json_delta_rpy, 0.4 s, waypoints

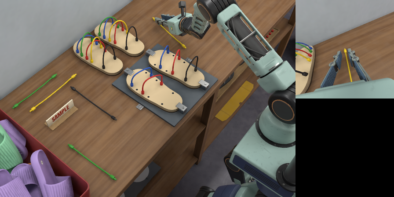R 726 -287 47, 85 -25 -47, -27 -96 2, 25. Base. Camera -46 761 1191, 38 -46 -80, -77 -63 0

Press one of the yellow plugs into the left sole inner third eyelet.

{"arm": {"position": {"x": 13.4, "y": -4.2, "z": -12.7}, "rotation": {"roll": -0.1, "pitch": -0.7, "yaw": 0.4}}, "base": {"forward": -0.1, "left": 0.0, "turn_left": 0.0}}
